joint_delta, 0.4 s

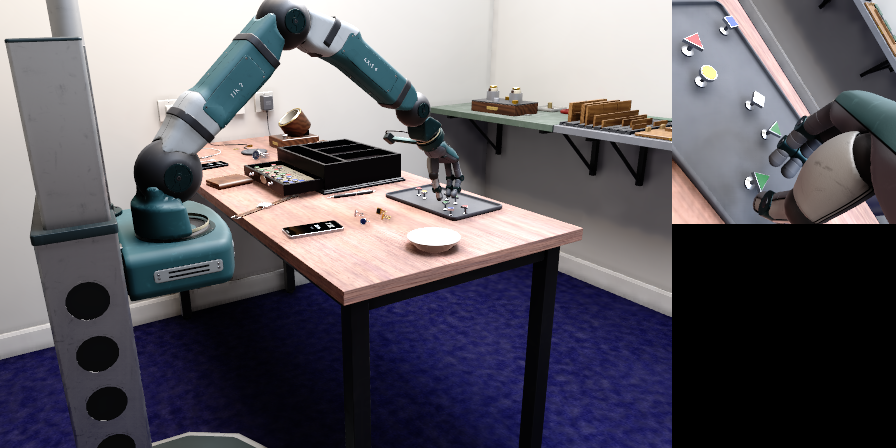R joints -8 39 89 17 -12, 707 94 48, 1 -12 -99, 96 29 -3, 25, tips 15 27 125, 21 67 125, 5 66 126. Torso joints 469. Base. Camera -80 -1011 419, 39 87 -31, 91 -42 -3

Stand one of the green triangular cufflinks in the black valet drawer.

R500509495497501500t500500500i500500500m500500500 B500500500
